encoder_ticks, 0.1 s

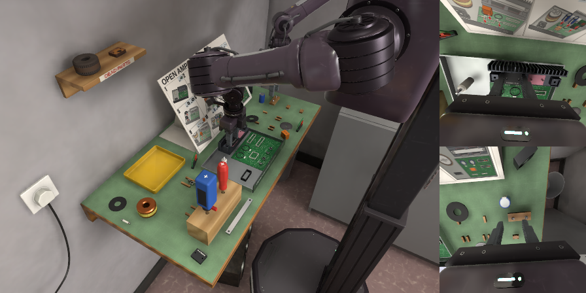R joints 75 63 -113 96 -54 -11 -59, 406 -348 67, 0 0 -100, -1 -100 0, 41. L joints 70 5 -111 72 -62 -13 -22, 424 -15 39, 0 0 -100, -1 -100 0, 35. Torso joints 927. Base. Camera 33 731 804, 37 -62 -69, -86 -51 -1
2897,2769,768,3140,1431,1926,1379,41,2845,2101,784,2871,1338,1906,1794,35,927,0,0,2048

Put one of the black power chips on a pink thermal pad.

2897,2769,768,3140,1430,1926,1379,41,2844,2102,783,2871,1338,1906,1793,50,926,0,0,2048
